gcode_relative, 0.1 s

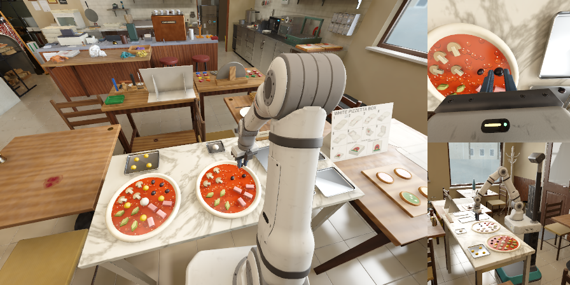R 501 -39 929, 0 -1 -100, 30 -95 1, 22. Base. Camera 7 143 1535, 74 -7 -67, -9 -100 0

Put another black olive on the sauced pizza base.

G91 G1 X1.2 Y4.5 Z-2.5 A0.1 B0.0 C1.4 S20.9
